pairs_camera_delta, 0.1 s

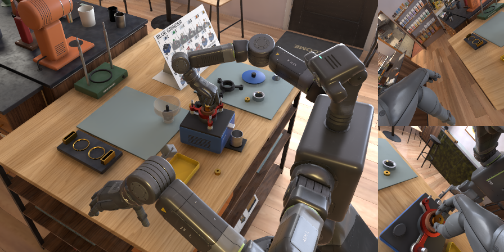R 77 -87 1507, 3 74 67, 96 17 -22, 17, tips 16 30 124, 24 61 125, 6 63 125, -10 43 56, -22 41 51. L -153 204 866, 2 73 68, 90 29 -34, 96, tips 15 12 123, 21 -106 124, 4 -106 125, -13 -107 122, -28 -104 102. Base. Camera 1142, -2 -73 -68

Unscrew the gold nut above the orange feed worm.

R: position x=+0 y=+0 z=+0 rotation rx=+0.9 ry=+12.9 rz=+11.9 grip=+2 thumb thumb_x=+0 thumb_y=-1 thumb_z=+0 index index_x=+0 index_y=+1 index_z=+0 middle middle_x=+0 middle_y=+2 middle_z=+0 ring ring_x=+0 ring_y=-1 ring_z=+0 little little_x=+0 little_y=+0 little_z=+0 | L: position x=+0 y=+0 z=+0
